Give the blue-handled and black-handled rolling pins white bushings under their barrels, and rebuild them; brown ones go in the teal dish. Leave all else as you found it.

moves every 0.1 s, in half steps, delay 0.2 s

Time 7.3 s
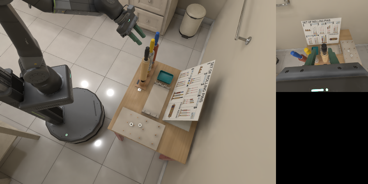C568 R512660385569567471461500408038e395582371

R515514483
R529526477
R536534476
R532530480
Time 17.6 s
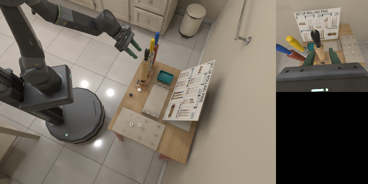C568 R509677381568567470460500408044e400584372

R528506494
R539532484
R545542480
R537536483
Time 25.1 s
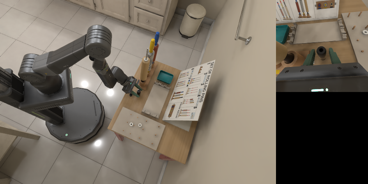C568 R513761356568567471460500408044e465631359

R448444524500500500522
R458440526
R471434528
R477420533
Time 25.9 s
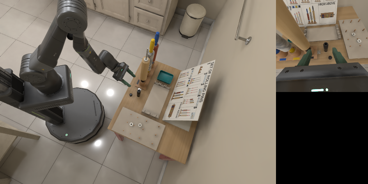C568 R499731369568567471461500408066e440604371

R492410543
R503430535
R512446526
R516454521
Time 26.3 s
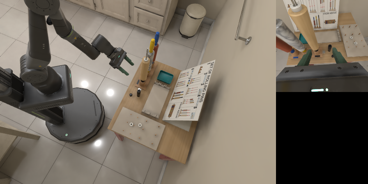C568 R497713378568568471461500408066e422592376

R523456520
R543458521499500497500
R557474515
R559506498
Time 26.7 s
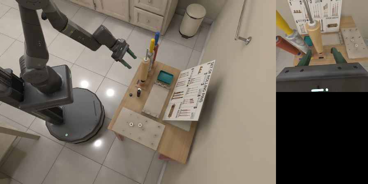C568 R504703383568567471461500408066e416590377

R554534484
R554548477
R548546479
R535534484
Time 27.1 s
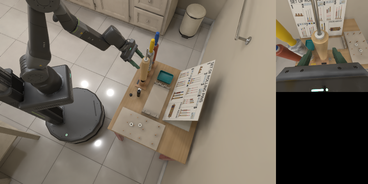C568 R516709381568567471461500408066e427596378

R521520490
hold
hold
R497498501
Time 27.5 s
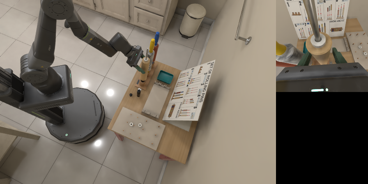C568 R522714378568567471461500408066e434600377

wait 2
R498498499500500500460
R498498499500500500460
R498498499500500500460
hold
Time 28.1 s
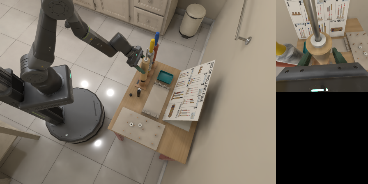C568 R522714378568567471461500408066e434600377

R498498499500500500460
R498498499500500500490
R498498499500500500490
R498488499500500500490
R498472499
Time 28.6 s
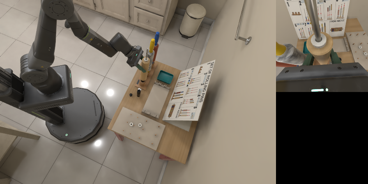C568 R522714378568567471461500408046e434600377

R497442501
R497414501
R497398501
R498394499
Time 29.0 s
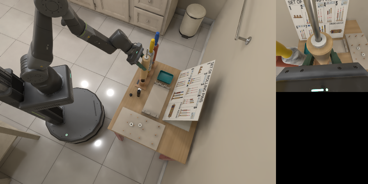C568 R522703378568567471461500408046e426595376

R498394499
R498392499
R498392499
R498392499
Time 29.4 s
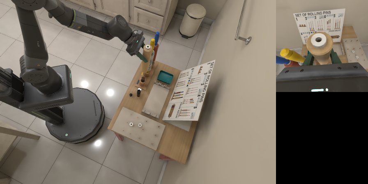C568 R522681378568567471461500408046e412588374

R498392499
R498392499
R498392499
R498392499
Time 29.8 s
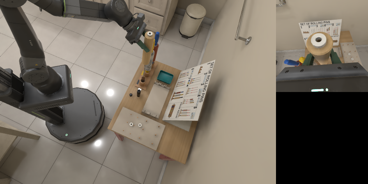C568 R522658378568567471461500408046e401584371

R498396499
R498402499
R498422499
R498448499
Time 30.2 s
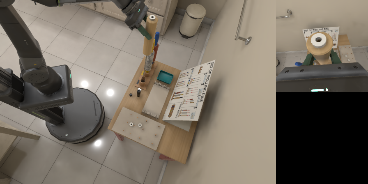C568 R522636378568567471461500408046e396582369

R498474499
hold
hold
R500498482
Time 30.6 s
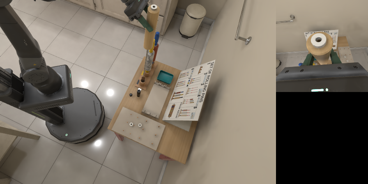C568 R522629378568567471461500408046e395582369

R502502463501502498500
R505512436501504498500
R508528415500506500500
R509548409500508500500
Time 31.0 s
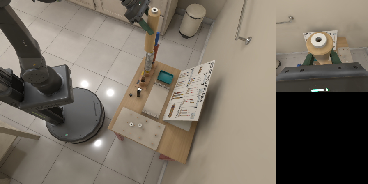C568 R523631371568567470459500409046e395582367

R510566416500508500500
R508576424498508499500
R508582430500510500500
R507588436500510500500
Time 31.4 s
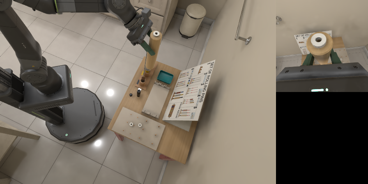C568 R525644352566567466454500411046e398582364

R506588438500510500500
R505590440500510500500
R506588438500510500500
R506588438500508500500
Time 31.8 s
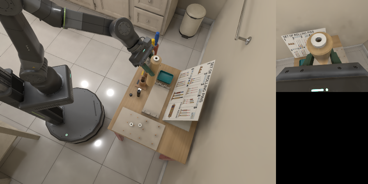C568 R527664339563567461448500415046e408585362

R504586437500508500500
R504586437500510500500
R505586436500510500500
R505586436500508500500
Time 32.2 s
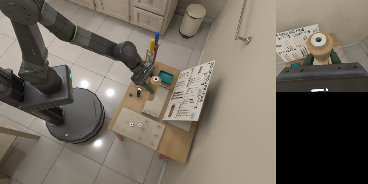C568 R529683325560567457442500419046e420590357

R503586435500508500500
R505586436500508500500
R507586436500506500500
R506586438498506499500
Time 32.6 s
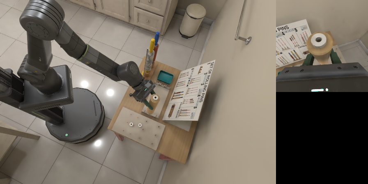C568 R530703311557567453437500422046e434599348

R505586440500508500500
R505586449500508500500
R502584463500506500500
R500574482
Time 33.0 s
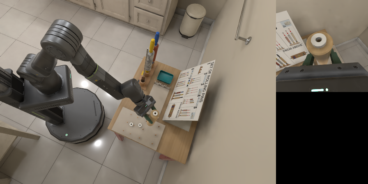C568 R532722298555567450433500426046e445611336

R498560495
R497540501
R496522503
R496508503
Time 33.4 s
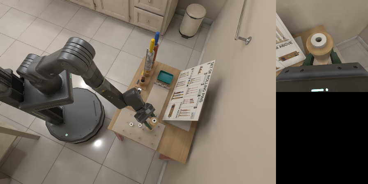C568 R532736295554567449432500427046e452620331

hold
hold
R497498501500500500500
hold
hold
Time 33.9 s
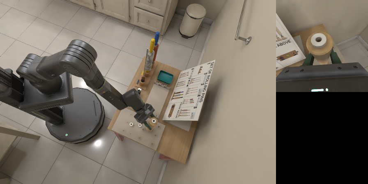C568 R532737295554567449432500427046e453621330

hold
hold
hold
R497496501
hold
R497496501500500500520
R499498502
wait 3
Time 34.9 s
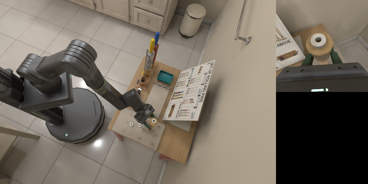C568 R532737295554567449432500427066e453620330

R490492506
R481482515
R470464530
R455446542500500500472
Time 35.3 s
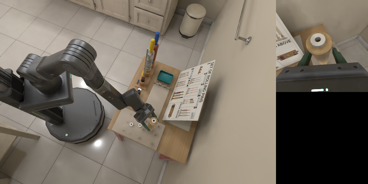C568 R530736296554567450432500427066e451619331

R452446548
R459462547500498500500
R464482560500494500500
R459494580500492500500
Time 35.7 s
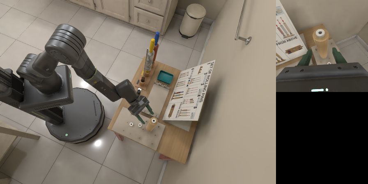C568 R522726306555567450432500426066e444609338

R453502600500490500500
R456504608500490500500
R458506609500490500500
R460508609500490500500
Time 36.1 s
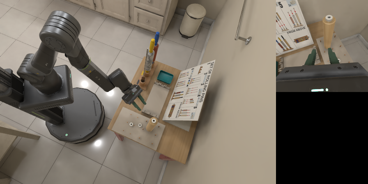C568 R513726326558567454437500422038e441604348

R463508611500488500500
R469510614500488500500
R478512614500486500500
R486516615502486501500
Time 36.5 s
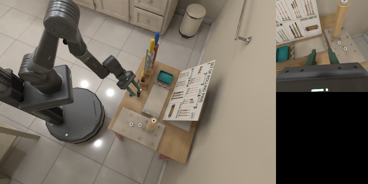C568 R506728350562567458444500417038e441604363

R495520614502484501500
R508526611500482500500
R523534589500484500500
R536540558500486500500
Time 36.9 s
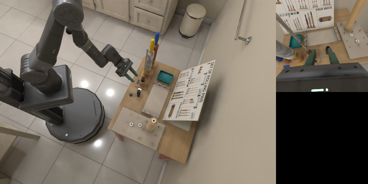C568 R506733374566567466454500411038e443607378

R548548521
R555554493503496499500
R547546481
R533532483
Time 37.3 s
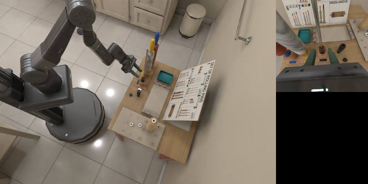C568 R516743381568567470460500408038e452618382

R518516491
hold
hold
R498498499
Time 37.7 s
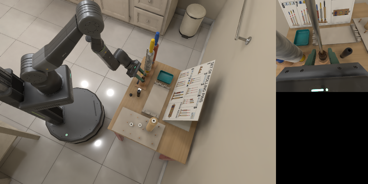C568 R521748379568567471460501408038e456622379

hold
R498500499500500500482
hold
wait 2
R498494499
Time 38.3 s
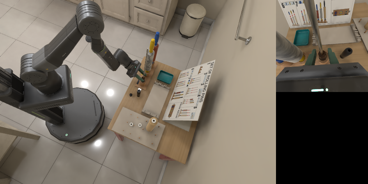C568 R521748379568567471460501408023e456623379

R498482499
R498464499500500500495
R497434501
R498410499
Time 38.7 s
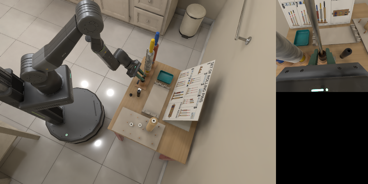C568 R521746379568567471460501408023e454620379

R498396499
R498394499498500499500
R499394502
R500392500
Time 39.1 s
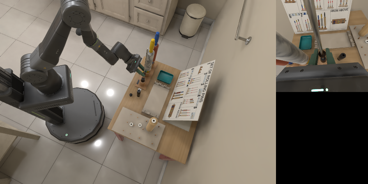C568 R521726379568567471461501408023e440605377

R498392499
R498392499
R498394499
R500394500
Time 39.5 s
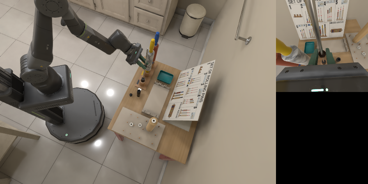C568 R521704379568567471461500408023e424594376

R498392499
R498392499
R498398499
R498408499
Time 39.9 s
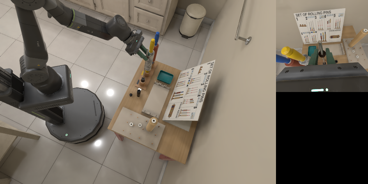C568 R521681379568567471461500408023e409587374

R498430499
R498456499
R500480500
R498494499
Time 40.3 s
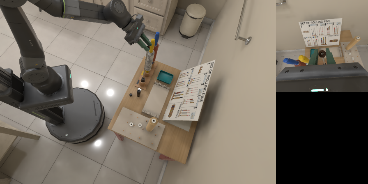C568 R521663379568567471461500408023e402584372

hold
hold
R517496497500496496500
R539494493501488489500
R571496488499478484500
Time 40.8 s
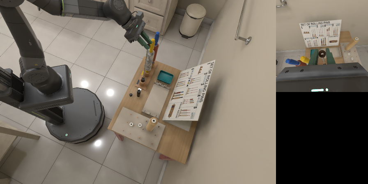C568 R521662379569567471461500408023e403584372

R596498485499470479500
R612510486502464479500
R613520487504460482500
R605534489506458487500
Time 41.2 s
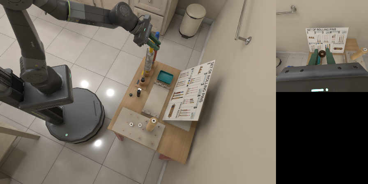C568 R538662376580558483477503403023e414588369

R597542492504456491500
R584558501502454496500
R571574510499450502500
R551592518497450505500
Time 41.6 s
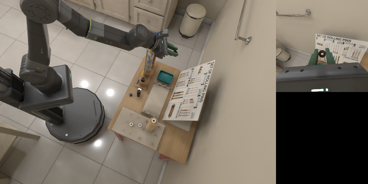C568 R561670374585551511509507401023e434598362

R532604525494450508500
R516602530490456506500
R506594529490462506500
R500568522493472505500
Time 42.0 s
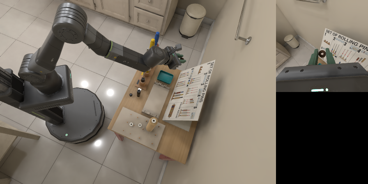C568 R571691378574556538543505410023e451613355

R497542514496484503500
R496518507
R497504505498498499500
R497498501
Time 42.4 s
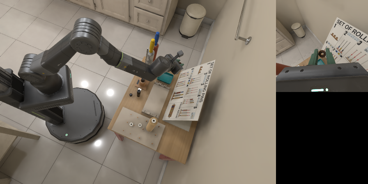C568 R572704382565560548558502418023e457620354

R497498501500500500500
hold
hold
hold
R496498503
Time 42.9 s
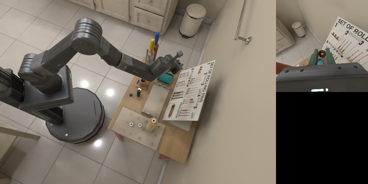C568 R572704383564560547558502419023e457620354

hold
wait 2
R497512505497496501500
R496532509496490503500
R494566517494484504500
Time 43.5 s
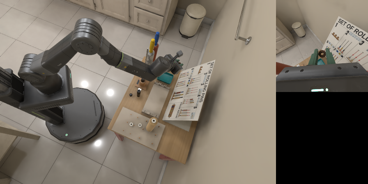C568 R572704383564560548558502419023e458621354

R493592523492478503500
R492610530494472504500
R490616529496470505500
R489618528496472505500
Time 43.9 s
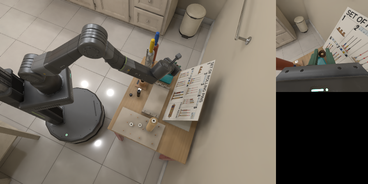C568 R571720387556564553569500427023e465633354

R488616530496474503500
R486610529497476501500
R488600525500478500500
R491572518500484500500
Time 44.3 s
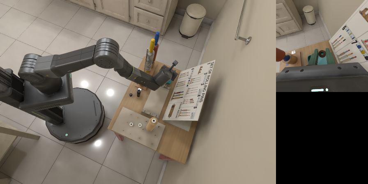C568 R569746393542567561582500443023e474652354

R495544511500490500500
R496516505
R497504501501498498500
hold
